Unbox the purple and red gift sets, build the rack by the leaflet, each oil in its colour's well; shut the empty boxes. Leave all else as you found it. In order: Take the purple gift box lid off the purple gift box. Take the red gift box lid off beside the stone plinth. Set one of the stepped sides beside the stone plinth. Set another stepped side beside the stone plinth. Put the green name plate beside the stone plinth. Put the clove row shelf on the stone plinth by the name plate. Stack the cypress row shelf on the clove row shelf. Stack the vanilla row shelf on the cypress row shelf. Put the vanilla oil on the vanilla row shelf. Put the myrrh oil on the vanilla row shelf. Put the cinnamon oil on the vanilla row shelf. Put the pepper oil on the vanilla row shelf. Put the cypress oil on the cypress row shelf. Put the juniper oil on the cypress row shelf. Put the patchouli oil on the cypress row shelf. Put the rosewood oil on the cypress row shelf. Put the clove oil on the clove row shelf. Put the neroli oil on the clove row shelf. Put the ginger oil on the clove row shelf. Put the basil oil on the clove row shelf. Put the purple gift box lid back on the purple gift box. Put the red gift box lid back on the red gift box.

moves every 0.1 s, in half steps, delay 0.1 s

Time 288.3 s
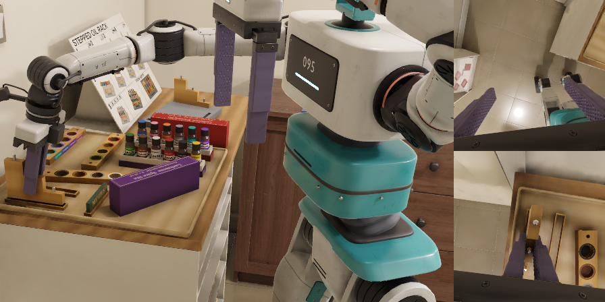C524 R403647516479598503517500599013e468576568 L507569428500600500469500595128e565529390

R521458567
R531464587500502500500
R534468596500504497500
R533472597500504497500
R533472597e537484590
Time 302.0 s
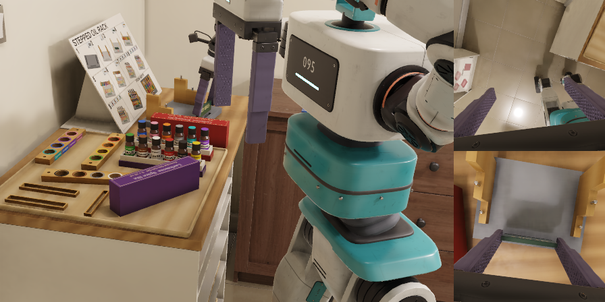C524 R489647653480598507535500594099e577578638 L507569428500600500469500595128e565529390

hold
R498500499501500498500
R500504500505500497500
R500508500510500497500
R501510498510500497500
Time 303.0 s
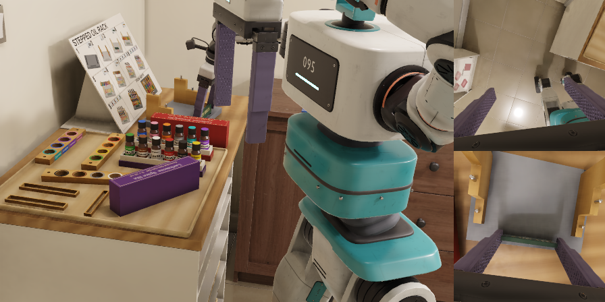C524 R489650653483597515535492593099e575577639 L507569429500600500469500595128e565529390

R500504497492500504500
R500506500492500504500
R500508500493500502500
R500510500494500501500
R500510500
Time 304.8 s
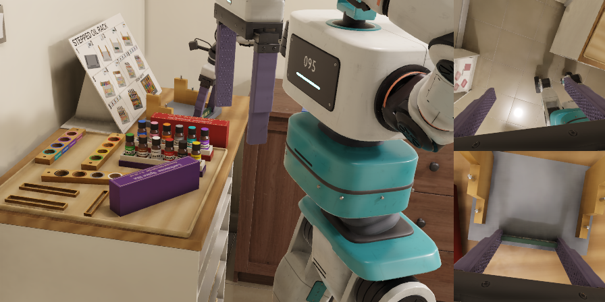C524 R489652653479598508536500593099e577579638 L507569428500600500469500595128e565528390

R502502501
hold
hold
hold
R500500500
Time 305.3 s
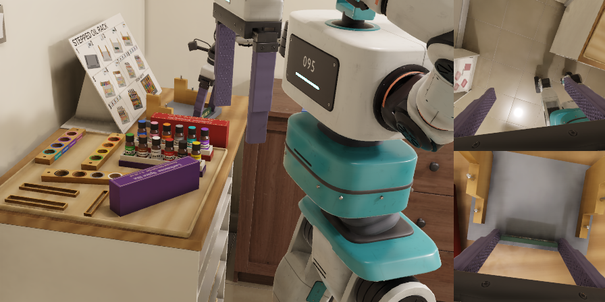C524 R489652653481598508536499593110e577579638 L507569428500600500469500595128e565528390

hold
hold
R500482500
R499462494500496500500
R497452478500478497500
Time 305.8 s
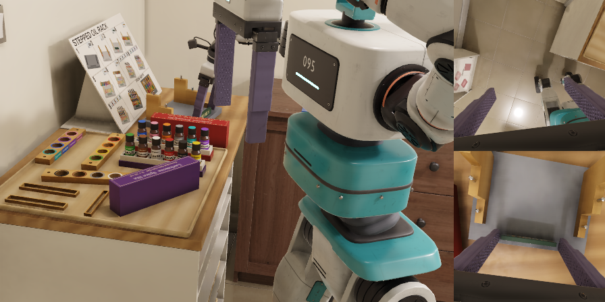C524 R489649653481598509535499594110e577578638 L507569429500600500469500595128e565528390

R495450461499458494500
R488456447501446493500e481492508
R477464439499440492460e466498514
R466472433499438492460
R457480428499438492460
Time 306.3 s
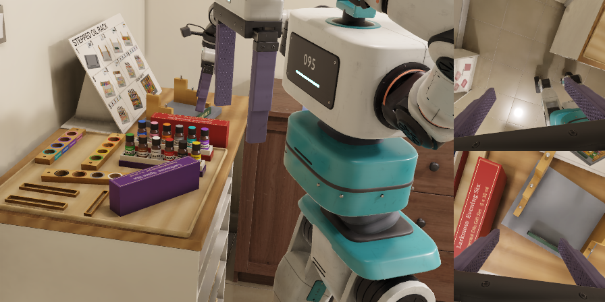C524 R485637640484599501491498600110e573575640 L507569429500600500469500595128e565528390

R445486424501440493500
R436490422501442493461e401494519
R431490423502444494500e393496513
R427492425502446497500e391494503
R424492428502450497500e387492495
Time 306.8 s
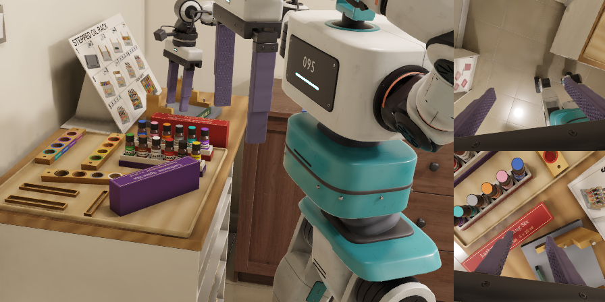C524 R469634618492600496438499579060e549572645 L507569428500600500469500595128e565529390

R423492430502454497500
R420496430504456498500
R419498431504458498500
R418498433504460498500
R418502436504462498500
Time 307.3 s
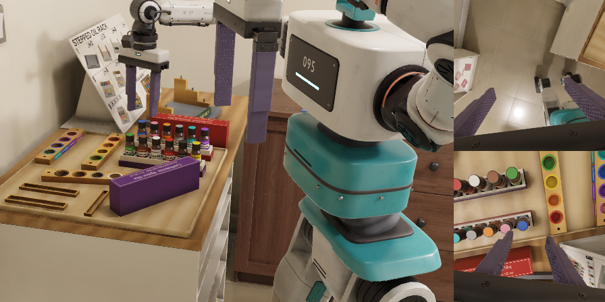C524 R447632599498600497411500545060e517570640 L507569428500600500469500595128e565528390

R420512440503466500500e412494444
R428518446503470500500e425494446
R447518461502478501500
R466514476502486501500
R482508491
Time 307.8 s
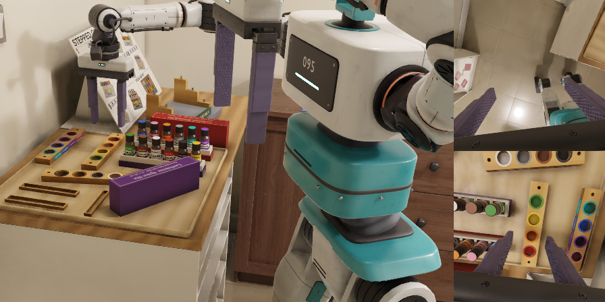C524 R429636584501600499402501519060e494569625 L507569428500600500469500595128e565528390

hold
hold
hold
hold
R499512502
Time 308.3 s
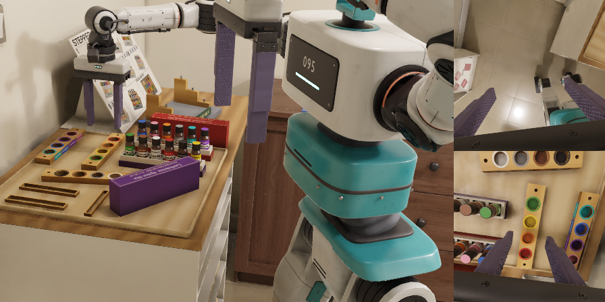C524 R428637584500600500402500517060e492569623 L507569428500600500469500595128e565528390

R499528502
R500546503
R499558502
R499560502
R499550502
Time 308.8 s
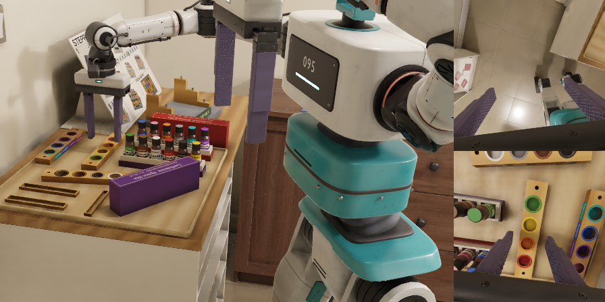C524 R428648584500600500402500517060e492572623 L507569428500600500469500595128e565528390

R500536500
R500526500
R500514500
R500504500
hold
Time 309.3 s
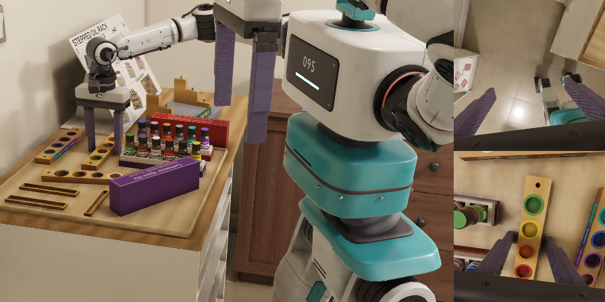C524 R428655584500600500402500517060e491575622 L507569428500600500469500595128e565528390

R500500500500498500466
hold
hold
hold
hold
hold
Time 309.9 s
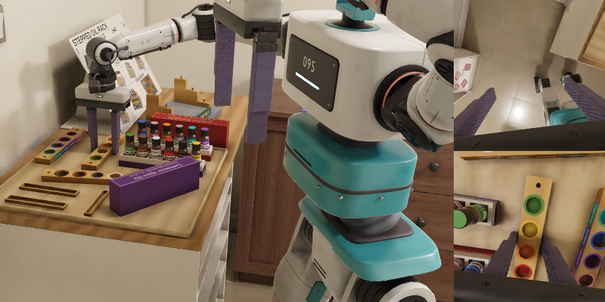C524 R428655584500600500401500517040e491575622 L507569428500600500469500595128e565528390

hold
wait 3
R500482500500502500500
R503460502500504500500
R510436513500518500500
R519420525500534500500
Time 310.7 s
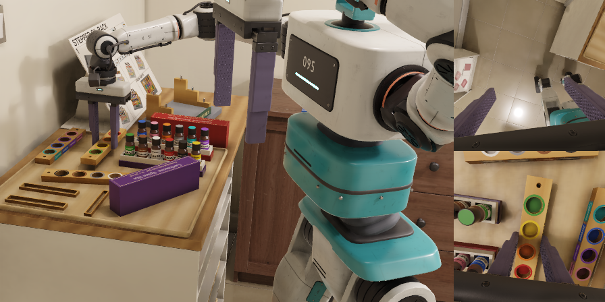C524 R428649585500600500402500520040e492574623 L507569428500600500469500595128e565528390

R527418537500548500500
R532424543500556500500
R535438546501560498500
R535454546500562497500
R535472546498562499500
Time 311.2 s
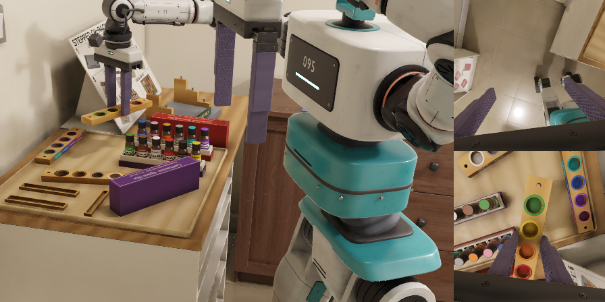C524 R436630596499600500424499565040e501569631 L507569428500600500469500595128e565528390

R535482546500562500500
R534488547501562498500
R533492546501560498500
R534494544500560500500
R535492546500562500500
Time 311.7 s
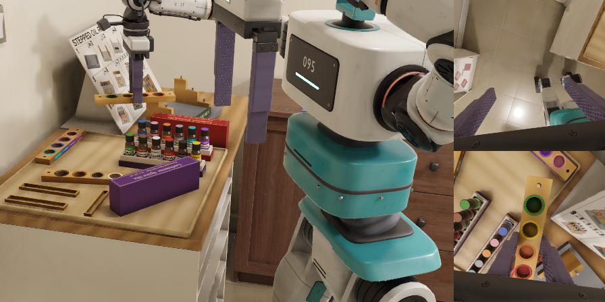C524 R446625609499600500473500596040e513569638 L507569428500600500469500595128e565528390

R535490546500562500500
R535492546501560498500
R535492546501560498500
R534492547500562500500e540510511 Le501500498
R535492546500562500500
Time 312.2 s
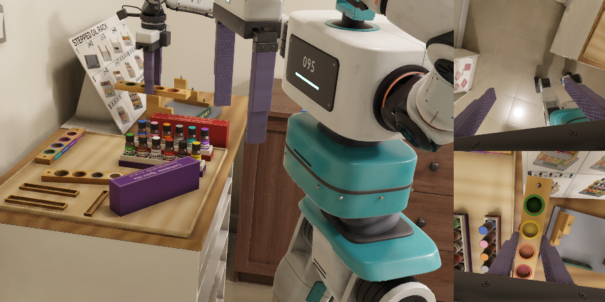C524 R455623621500600501531500595040e525570642 L507569428500600500469500595128e565528390

R534492544500562500500
R535496546501562498500
R535498546501560498500
R534502547500560500500
R534508547500562500500e539510502
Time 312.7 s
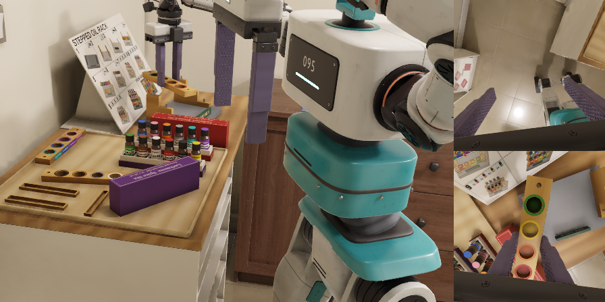C524 R465622634500600501579500561040e536572644 L507569428500600500469500595128e565528390

R534516544500562500500e534512502
R534522544501560498500
R535524546501560498500
R535526546502562501500
R535530546502560501500
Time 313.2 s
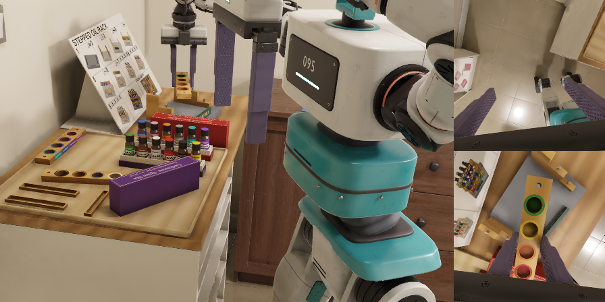C524 R474627647501600501600499506040e547574645 L507569428500600500469500595128e565528390

R532534543500556500500e532508497
R524544531500544500500e522510497
R515550520501528498500e515512497
R507546511501512498500
R502538504502504501500
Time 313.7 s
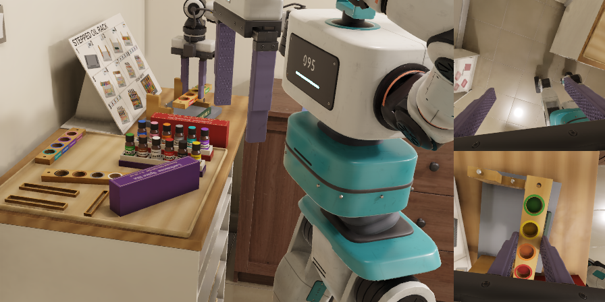C524 R481639656501600501594499466040e554576644 L507568429500600500469500595128e565528390

R502520501
hold
hold
hold
R498500499
R497504498497500500500
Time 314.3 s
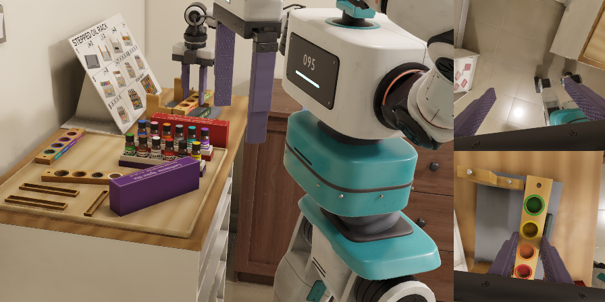C524 R481643656500600501594500465040e555576644 L507569428500600500469500595128e565528390

R496508499
R496510499
R496510499
R497510500
R500510500
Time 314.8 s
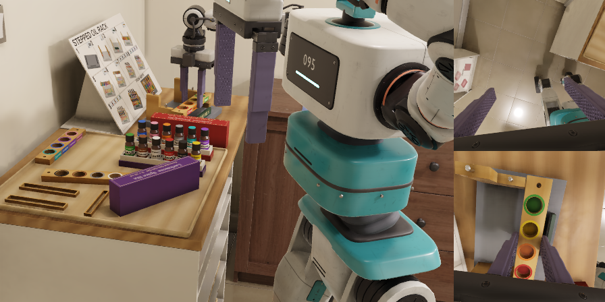C524 R480645656500600500594500465040e554576644 L507569428500600500469500595128e565528390

R500510500
R500510500
R500510500
R500510500
R500506500
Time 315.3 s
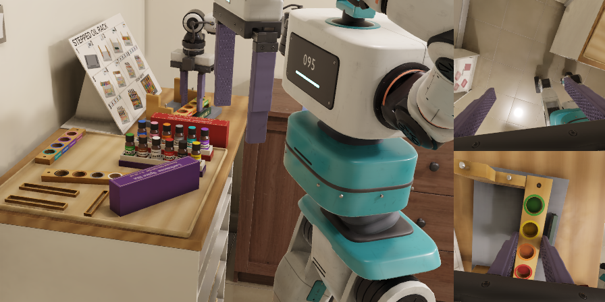C524 R480648656500600500594500465040e554576644 L507569428500600500469500595128e565528390

hold
hold
R500500500
hold
hold
hold
R500502500500500500515
R500502500500500500508
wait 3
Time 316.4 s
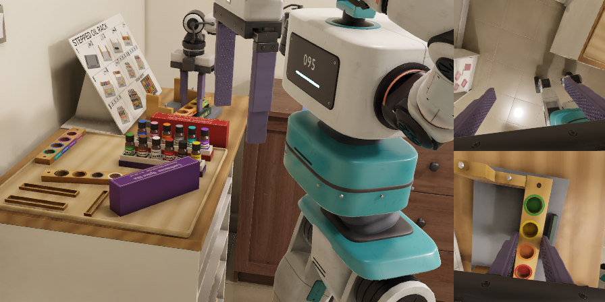C524 R480648656500600500594500465040e554576644 L507569428500600500469500595128e565528390

hold
hold
hold
R500484500
R497464498498500499512
R483446486
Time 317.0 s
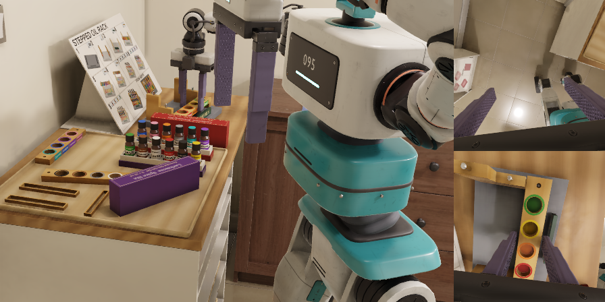C524 R480646656500600500594500465048e554576644 L507569429500600500469500595128e565528390

R467434474500498500500
R451434459e455496503
R440440450500498500500e438494502
R431452446500496500500e427488499
R429466442500496500500e422486495
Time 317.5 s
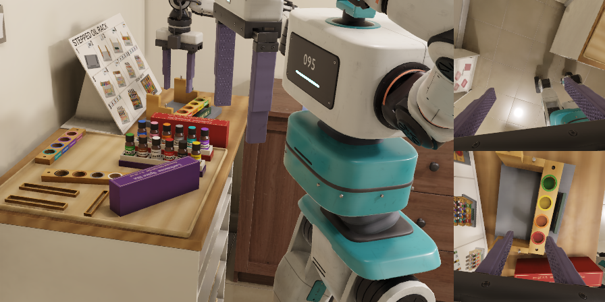C524 R468629646500600500594500467060e544574645 L507569428500600500469500595128e565528390

R424482438500496500500e422486490
R423498437500496500500
R419504434500494500500
R421506436
R421506436502496501500
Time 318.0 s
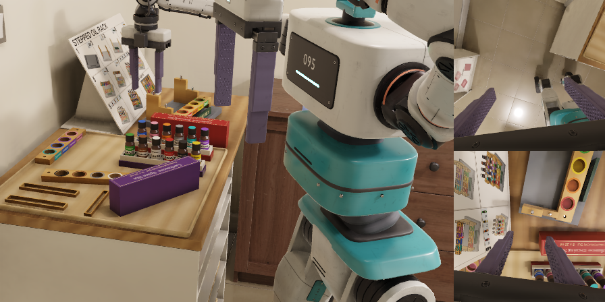C524 R447626628501600500596499471060e522569641 L507569429500600500469500595128e565528389

R421506436500496503500
R421506436500496503500
R421510436499494502500
R420514437
R421514438502496501500
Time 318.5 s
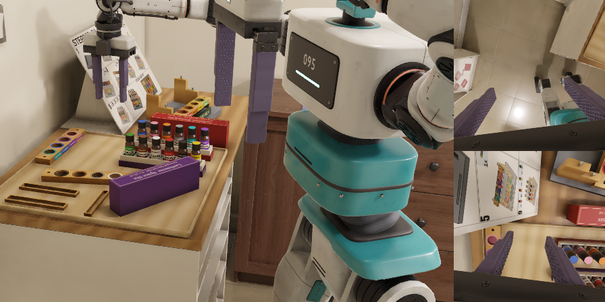C524 R425629610501600500597499475060e499567630 L507569428500600500469500595128e565528389

R423514437502496501500e431494429
R423514437500496503500e430494420
R424514441500496503500
R432516447500496503500
R451516462502496501500
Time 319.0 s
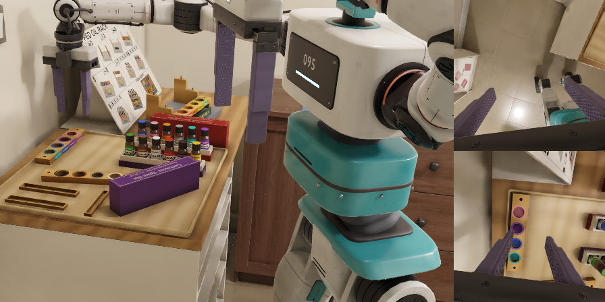C524 R404633593501600500598499478060e479566607 L507569428500600500469500595128e565528390

R469512478
R483506492
R494502498500500503500
hold
hold
